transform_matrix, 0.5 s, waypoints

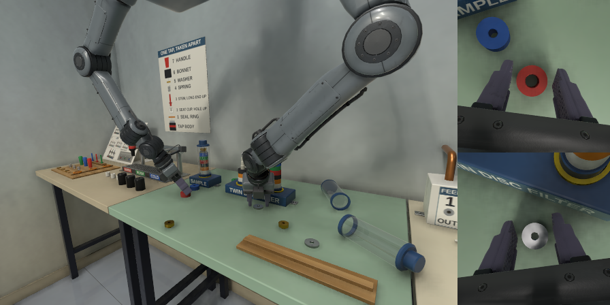R 248 -26 820, 46 27 -85, 50 -87 0, 46. L 185 266 831, 46 -27 -85, -50 -86 0, 52. Base. Camera -367 -381 1130, 78 60 -19, 60 -80 -4
right matrix: 0.733 0.500 0.461 0.248 0.422 -0.866 0.268 -0.026 0.533 -0.002 -0.846 0.820; gripper: 0.046
left matrix: 0.733 -0.504 0.457 0.185 -0.427 -0.864 -0.268 0.266 0.530 0.001 -0.848 0.831; gripper: 0.052
base: 0.000 0.000 0.000

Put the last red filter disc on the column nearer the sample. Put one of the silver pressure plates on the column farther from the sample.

right matrix: 0.734 0.500 0.460 0.248 0.423 -0.866 0.267 -0.026 0.532 -0.002 -0.847 0.817; gripper: 0.006
left matrix: 0.733 -0.504 0.457 0.185 -0.427 -0.864 -0.268 0.266 0.530 0.001 -0.848 0.819; gripper: 0.028
